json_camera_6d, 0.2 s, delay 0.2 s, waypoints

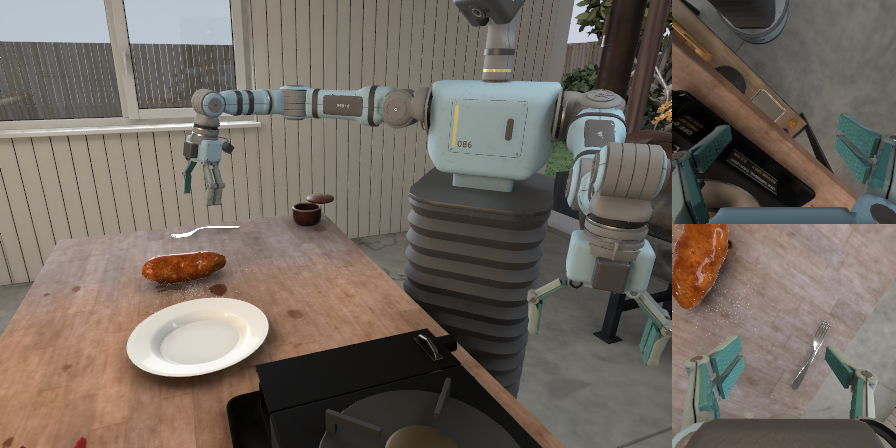R -347 -71 1119, -18 95 27, -76 -31 57, 101. L 331 157 579, 0 94 35, 91 15 -40, 120. Camera 457, 0 -94 -35
{"right": {"position": [-0.347, -0.071, 1.119], "rotation": [-0.622, 0.105, -0.776, -0.762, -0.308, 0.570], "gripper": 0.101}, "left": {"position": [0.331, 0.157, 0.579], "rotation": [0.424, -0.312, 0.850, 0.906, 0.149, -0.397], "gripper": 0.120}}

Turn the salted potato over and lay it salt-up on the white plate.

{"right": {"position": [-0.330, -0.022, 1.040], "rotation": [-0.715, -0.151, -0.682, -0.599, -0.369, 0.710], "gripper": 0.101}, "left": {"position": [0.331, 0.156, 0.579], "rotation": [0.424, -0.311, 0.850, 0.906, 0.150, -0.397], "gripper": 0.120}}
